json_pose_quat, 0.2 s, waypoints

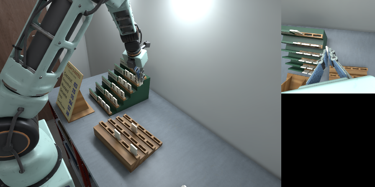R 574 215 1062, 37 15 -92, 38 -92 1, 5. Base. Camera 84 -370 1511, 52 62 -58, 78 -62 5
{"arm": {"position": [0.574, 0.215, 1.062], "rotation": [0.036, -0.961, -0.191, -0.199], "gripper": 0.005}, "base": [0.000, 0.000, 0.000]}

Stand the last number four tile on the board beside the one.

{"arm": {"position": [0.611, 0.267, 1.103], "rotation": [0.115, -0.821, -0.532, -0.172], "gripper": 0.001}}
